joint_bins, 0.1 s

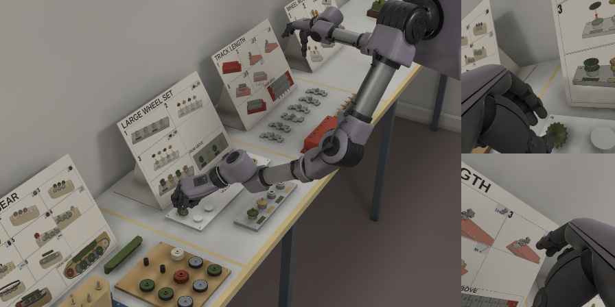R joints 41 -13 46 -32 -33 25, 760 -148 239, 34 -5 -94, 94 -6 34, 96, tips 15 -12 123, 26 105 124, 5 106 125, -16 106 122, -40 102 103. L joints -5 30 58 -35 -27 102, 421 624 56, 29 14 -95, -47 -84 -27, 21, tips 15 -29 124, 22 -65 125, 5 -65 125, -11 -40 66, -27 -38 59. Torso joints 619. Base. Camera -899 1566 1274, 64 -54 -54, -64 -77 1

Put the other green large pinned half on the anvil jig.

128 128 128 128 128 128 255 128 128 128 128 128 128 128 128 128 128 128 128 128 128 128 131 127 122 122 131 133 50 128 128 128 128 129 128 128 129 128 128 128 128 128 128 128 128 128 128 128
